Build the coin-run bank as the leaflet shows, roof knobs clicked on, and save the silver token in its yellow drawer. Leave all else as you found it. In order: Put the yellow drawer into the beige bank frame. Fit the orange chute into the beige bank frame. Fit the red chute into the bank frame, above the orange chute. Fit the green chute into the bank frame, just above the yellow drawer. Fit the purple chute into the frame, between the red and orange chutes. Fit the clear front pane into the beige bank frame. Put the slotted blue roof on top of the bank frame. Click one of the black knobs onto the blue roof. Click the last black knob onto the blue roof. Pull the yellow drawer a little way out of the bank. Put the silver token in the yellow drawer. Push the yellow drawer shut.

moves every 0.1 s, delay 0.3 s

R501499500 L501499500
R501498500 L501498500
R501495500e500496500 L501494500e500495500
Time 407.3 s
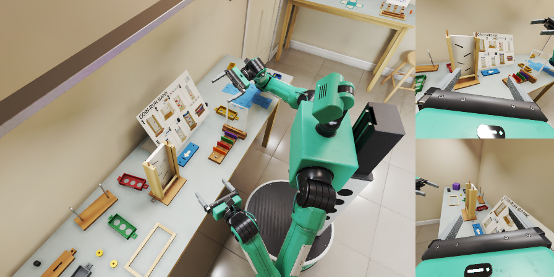C551 R518700484420519443441465572110e589757572 L507728377447519583585507553110e576795302

R501489500e500491500 L501489500e500490500
R502484500e501485500 L502484500e501485501
R502480500e500481500 L502480500e500481501
R501476500e499478500 L501476500e498477499
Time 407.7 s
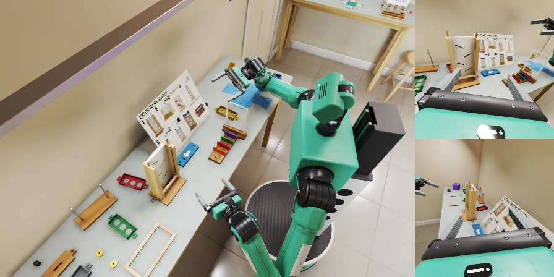C551 R518698484420519443441465572110e589757572 L507726377447519583585507553110e576794302

R501472500e496475499 L501472500e495474497
R501473500e496476499 L501473499e496475498
R501476500e499478499 L501476499e499478500
R501479500e500480500 L501479500e500479501
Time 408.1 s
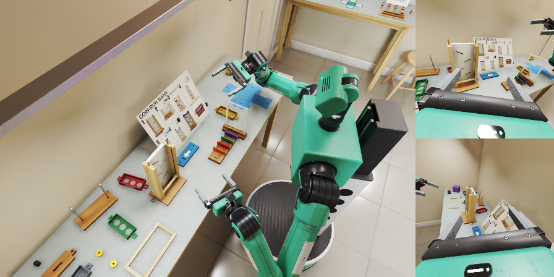C551 R518689484420519443441465572110e589749572 L507717377447519583585507553110e575786302

R501478500e500479500 L501478501e499479500
R501479500e500480500 L501479500e500480500
R502480499e501481500 L501480500e501480501
R502479499e500480499 L501479500e500480501
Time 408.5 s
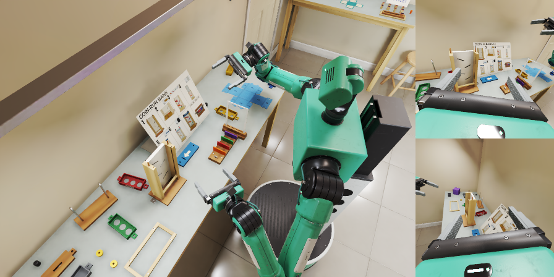C551 R518680484420519443441465572110e588739572 L507708377447519583585507553110e574776301

R501477500e499479499 L501477500e499478500
R501478500e500479500 L501477500e500478500
R501478500e500479500 L501478500e500478500
R502477500e499479500 L502478500e499479500
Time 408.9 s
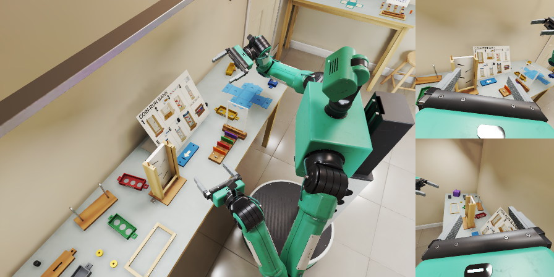C551 R518671484420519443441465572110e588730572 L507699377447519583585507553110e575768302

R502478500e499480499 L502479500e499480500
R501479500e500481499 L501478500e499480500
R501479500e500481499 L501478500e500479501
R501477500e500479500 L501477500e500478501
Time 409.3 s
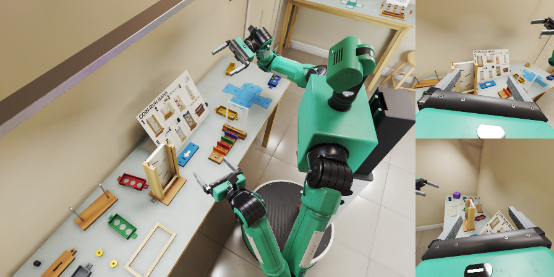C551 R518661484420519443441465572110e588720572 L507690377447519583585507553110e574758301

R502478500e501479500 L502478500e501479501
R502478500e501479500 L501478499e500478500
R501477500e500479500 L501478499e499478500
R501477500e499479500 L501478500e499478500
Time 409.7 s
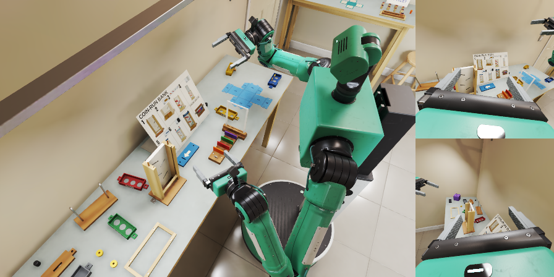C551 R518652484420519443441465572110e588712571 L507680377447519583585507553110e574749301

R501480500e501481500 L501480500e501481501
R502485500e504485500 L502484500e505484503
R502490500e504490500 L502490500e504490503
Le501495501
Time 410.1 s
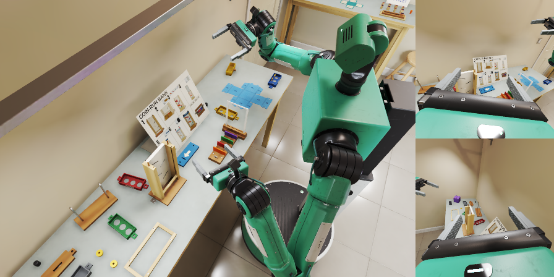C551 R518643484420519443441465572110e588702572 L507672377447519583585507553110e575740301

hold
hold
hold
hold
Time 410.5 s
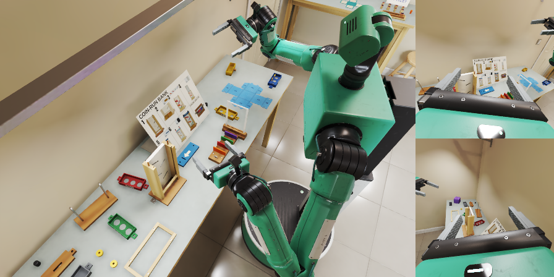C551 R518640484420519443441465572110e589698572 L507668377447519583585507553110e576736302

L502498500
B499496496
B497488488
B494477478
B492468469
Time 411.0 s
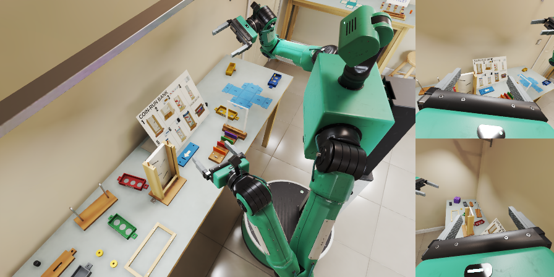C551 R518640484420519443441465572110e589698572 L507668377447519583585507553110e576736302

B489459460
B487452453
B484446446
B482441441
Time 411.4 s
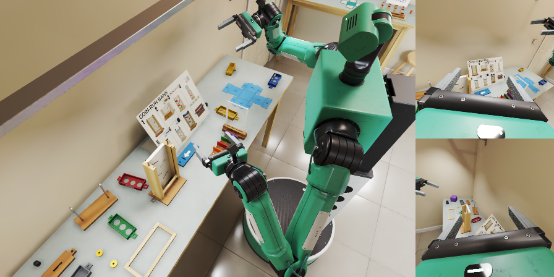C551 R525640498417519448445465576110e602698582 L508669392452518586588507548110e573735314

B481436437
B481434434
B480433432
B479432432
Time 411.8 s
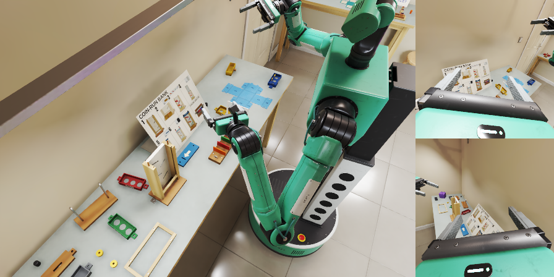C551 R549640534410519462457465583110e638698605 L516668432466519592594507534110e568736344

B480433434
B481437437
B483442441
B485447447
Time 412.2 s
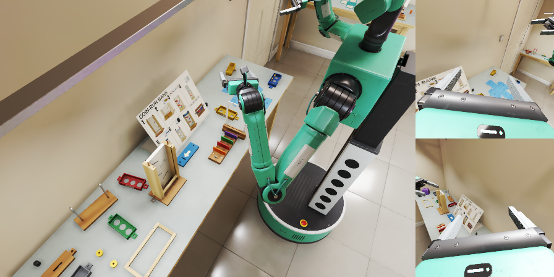C551 R588640575404519480474465590110e688698627 L535668481484519597599507515110e569736384

B487453454
B489462462
B492471471
B495480480
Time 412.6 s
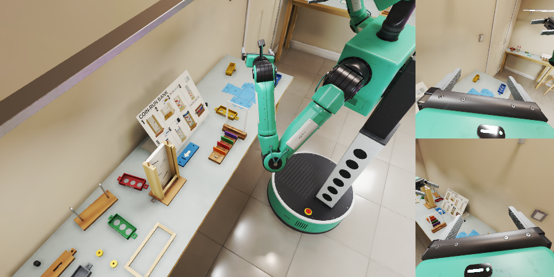C551 R629640604402519497490465593110e736698637 L561668520501519598600507497110e576736419

B498489490
R497499498
hold
hold
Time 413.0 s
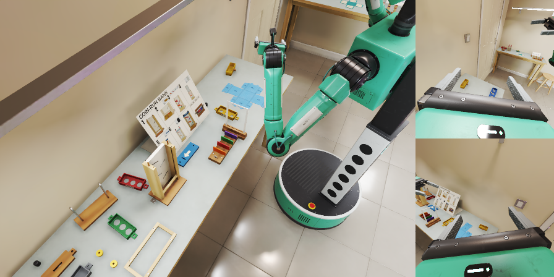C551 R652640615402519506499465594110e761698639 L576668539510519598599507489110e583736436

hold
hold
hold
hold
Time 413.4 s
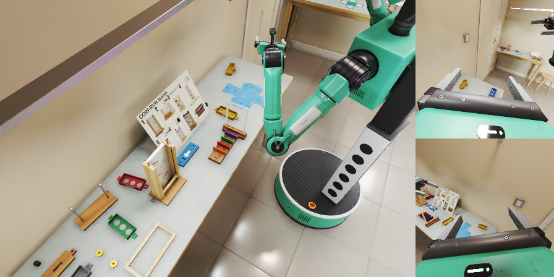C551 R652640616402519506499465594110e762698639 L576668539511519598599507488110e583736438

hold
hold
hold
R501486500498505497500 L513507506500507499500
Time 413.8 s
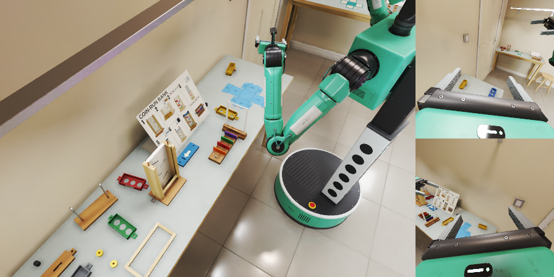C551 R653640616402519506499465594110e763698639 L577668540511519598599507488110e583736438

R500475502495510493478 L525515513501515497500
R498475503492515489500 L533520518502522494500
R496486504490519486460 L538522520503525492500
R497506505489522486466 L541520521504525489500
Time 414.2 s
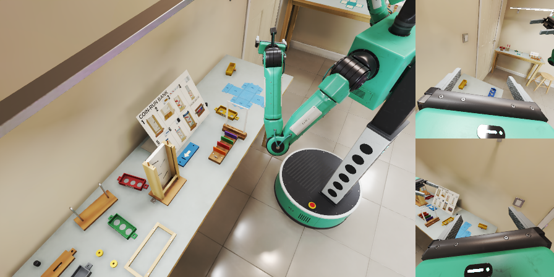C551 R653639616403521509501466594110e761695640 L578669540514519597599506484110e583736438

R498527505488523487462 L541517521506524486500e522523533
R499544505488521488500 L539513523507522482500e529526537
R499553504488519490489e492505499 L535510526506519477500e536526537
R499557504490517492500e501510499 L528509529504514471500e541524534
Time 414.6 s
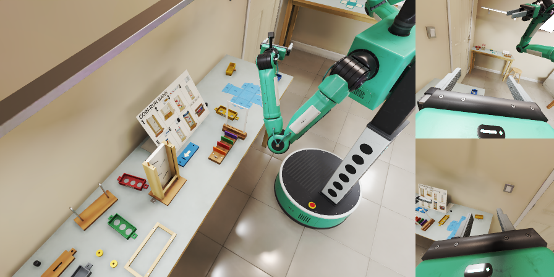C551 R651634618413540529521477595054e747676647 L593678549547511587588497453110e589743446

R499557502491515494500e507507499 L520509532501510467494e544522530
R500557501492513494500e506511498 L510511535496506464500e544519526
R500556501492512495500e502519496 L501513537492502463493
R499557500492512495500 L493517538489500463500
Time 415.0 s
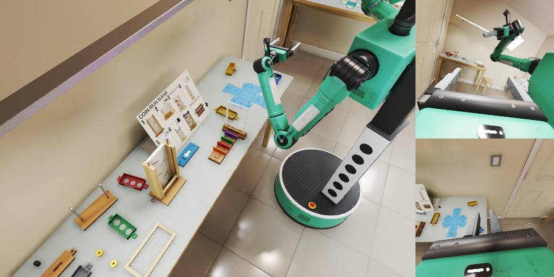C551 R650655621431558543545488588022e743677647 L607683560568483571567476430110e604754461

R499556500492512496500e500522495 L487520539487499463493
R500555500493511496500e502522494 L482523538486497463500
R501553500493511496500e502523494 L478526537486496463492
R501549499494510497500 L475529535486496464500
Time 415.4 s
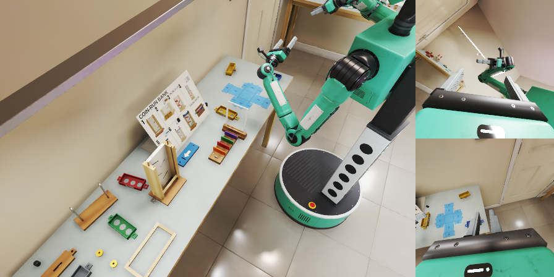C551 R649679622444568547560494579022e744684645 L609689576555456571540440431097e622760470

R500542499495509498500 L471531535487495465492
R500530499496506498500 L468533535488493465500
R500519498497503499500 L466533535489492466490
R500509499499502500500 L464531536490490468500
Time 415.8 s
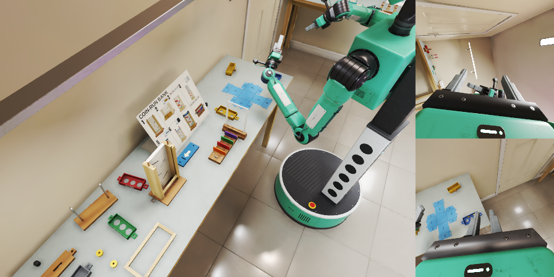C551 R649702622456576548572498569022e745694643 L600700592525449582502415447082e633762475

R500504499 L463529538491488472476e492496522
R500501499 L465524539491486478500e476493521
R500500499500500499500 L468516539491486485500
L471510538490486492500e402473506
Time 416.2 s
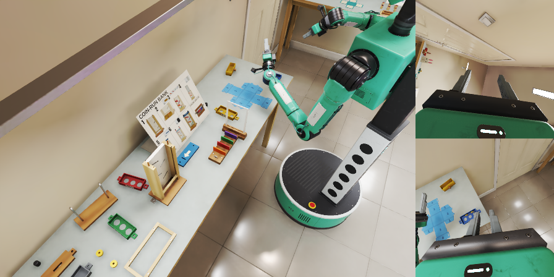C551 R649712622460578548577500564022e745699641 L587715608493458591464416458064e636762481

R499499498500500500500 L471509537486485499500e397461513
L470512538481485504500e419456528
L476511541475487510500e441454539
L480511540469490515500
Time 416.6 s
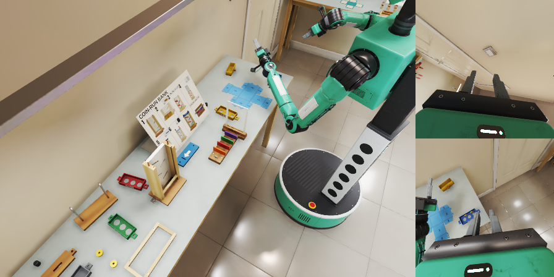C551 R650712623461579548577500564022e745699641 L575722626467474591452422460040e615756488

L483514532466493517500
L486518524465496518500
L490523517464499518500
L491525510463501517500
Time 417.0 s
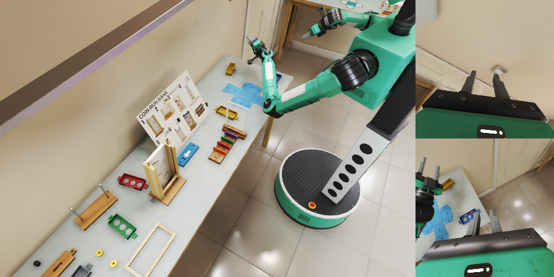C551 R649712622461579548577500564022e745699641 L565729643452499588469407482040e588738503

L493528504463503515500
L493530498463505514500
L494532492463506513500
L493534487463506512500
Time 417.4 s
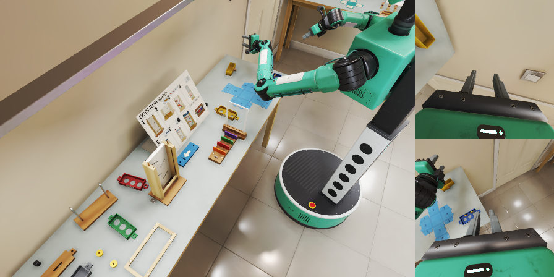C551 R649712622461579548577500564022e745699641 L560738652446530579495405532040e578720516

L494536482463507510500
L494537478463507509500
L492537474464507507500
L493534473468506506500
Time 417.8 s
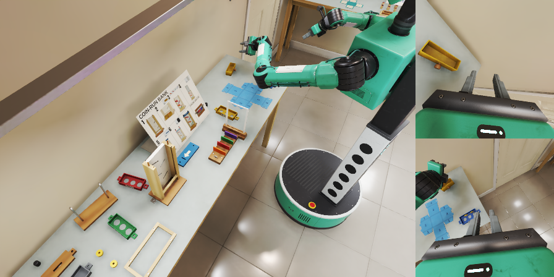C551 R649712622461579548577500564022e745699641 L557752649443556560516436575040e576709525

L495526477476504504500
L498516485485502503500
L498508491492501501500
L499504494495501501500
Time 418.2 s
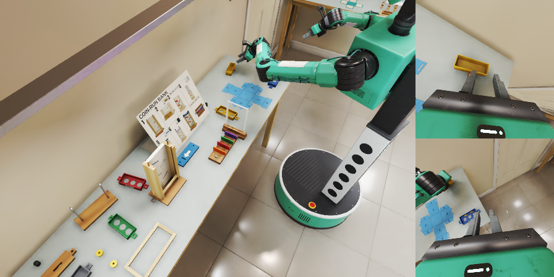C551 R649712622461579548577500564022e745699641 L554768639441574532530483594040e580705531

L499502496
hold
L500499498
hold
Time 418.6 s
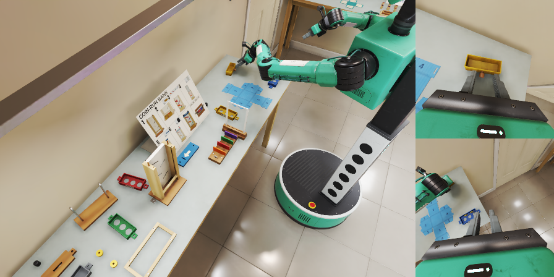C551 R649712622461579548577500564022e745699641 L553774635439576522533499595040e582705533

hold
hold
hold
hold
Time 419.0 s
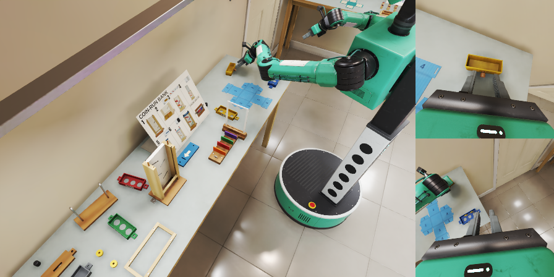C551 R649712622461579548577500564022e745699641 L553774635439576521533500594040e582706533

R501498497 L500498498
hold
L501498498
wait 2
L498509499499500499500
L496519499
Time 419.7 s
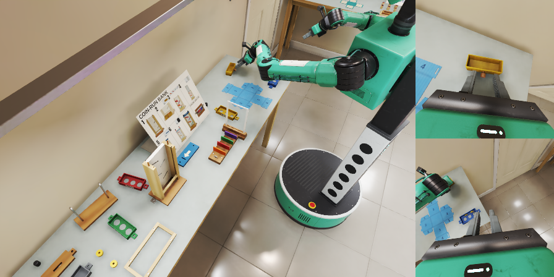C551 R650712622461579548577500564022e745699641 L553774635439576521533500594040e582706533

L495523499499500499500
L496521499499501500500
L496517499
L497512499500500500500
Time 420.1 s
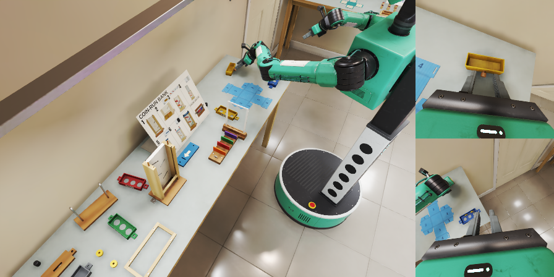C551 R649712622461579548577500564022e745699641 L552778635440577521533500594040e584707534

L498505499
hold
L500499499
L501499499500500500470
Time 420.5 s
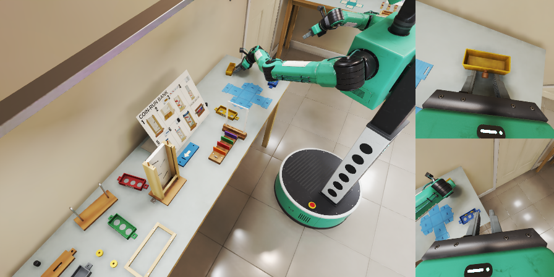C551 R649712622461579548577500564022e745699641 L551786635440577520533501594040e589709537

hold
hold
hold
hold
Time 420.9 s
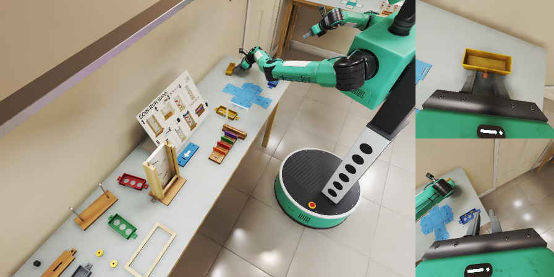C551 R649712622461579548577500564022e745699641 L550786635440578520533501594037e590710537

L500499498500500500495
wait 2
L500486498
L501472498
L504458496501500500500e478484491
L509452493e476482490
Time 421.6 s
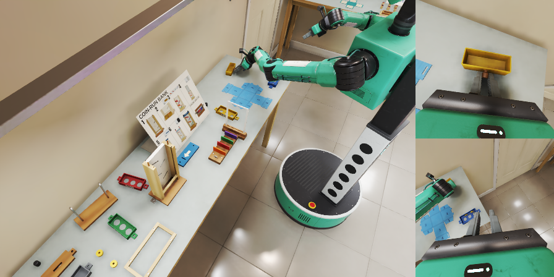C551 R650712622461579548577500564022e745699641 L551786635440578520533502594015e590710537

L513449491e478482489
L516450489e481483491
L518451488
L520452487
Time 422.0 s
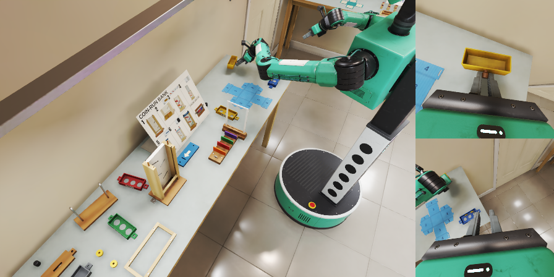C551 R649712622461579548577500564022e745699641 L553769634440577521533501594015e580704532

L522454486
L523457486
L518465488
L513474491
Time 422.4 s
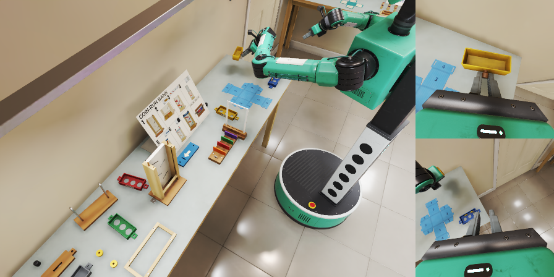C551 R649712622461579548577500564022e745699641 L561749629440577521534501594015e572697528

L507486495
L502494498
hold
hold
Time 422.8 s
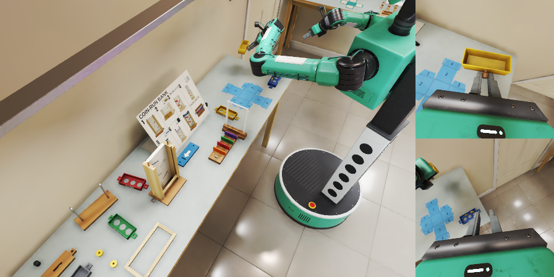C551 R649712622461579548577500564022e745699641 L567735625440577521534501594015e569692526

hold
B499504502
B498512505
B496521508
B495530511
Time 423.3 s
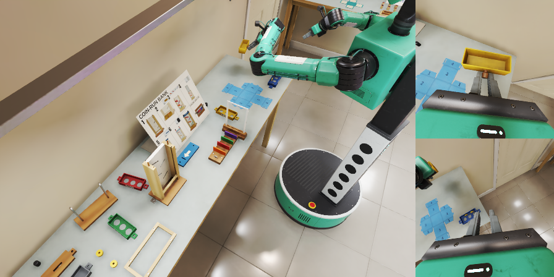C551 R649712622461579548577500564022e745699641 L568735625440577520533501594015e569692526

B493538515
B491545518
B489551521
B489557523
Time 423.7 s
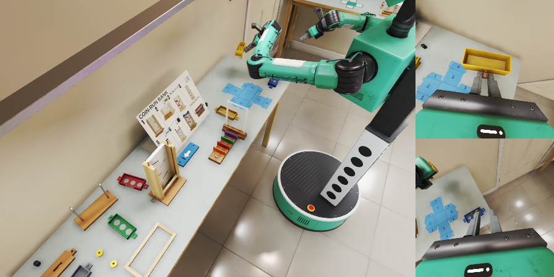C551 R642712615459579547576500565022e736699636 L560735616439577519531501595015e563692517

B488563525
B487567527
B486569528
B485570529
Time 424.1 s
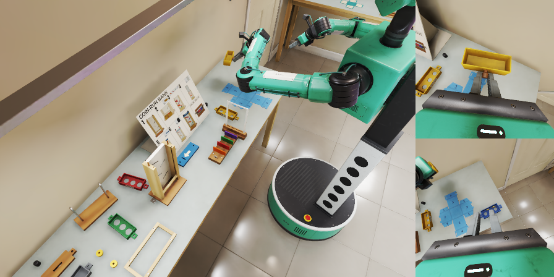C551 R621712594457579544572500570022e714699621 L540735590438577515526501597015e548692492

B485571529
B486570528
B486568528
B486566527
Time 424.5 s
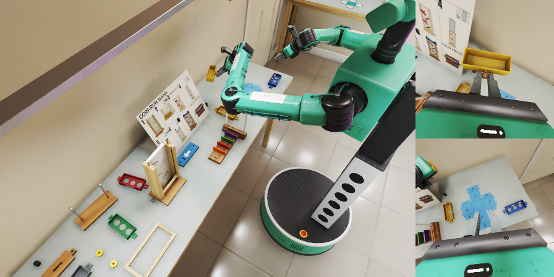C551 R595712564453579541566500575022e686699598 L514735553438577510518501598015e531692456

B487562525
B489557523
B490552521
B492545518
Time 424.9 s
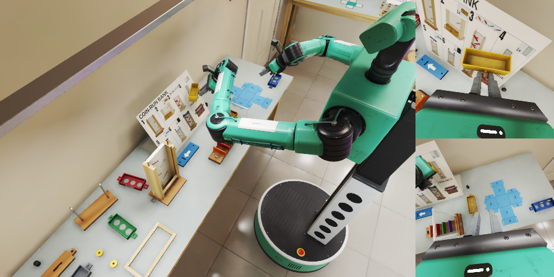C551 R571712531450579537559500581022e660699573 L491735514437577505510501600015e517692418

B493537515
B494529512
B496521509
B498512505
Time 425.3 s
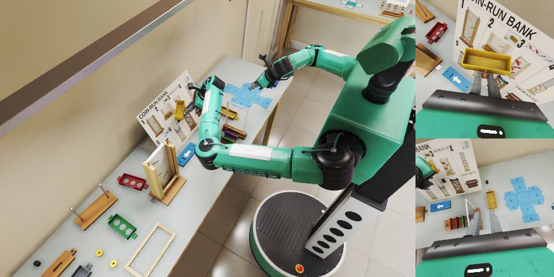C551 R555712504448579534554500584022e641699552 L476735483437577502503501600015e507692389

hold
hold
hold
hold
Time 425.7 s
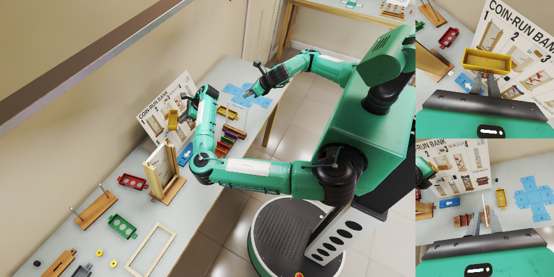C551 R549712493447579532552500586022e633699543 L470735469437577500501501600015e504692376

hold
hold
hold
hold
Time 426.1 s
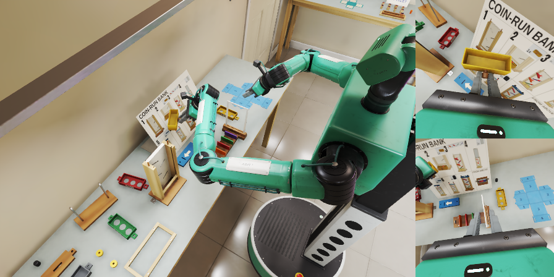C551 R549712494447579532552500586022e633699543 L471735470437577499501501600015e504692376

L509503488500502500500
L518507475500504500500
L523511463500506500500
L525513457500507500500
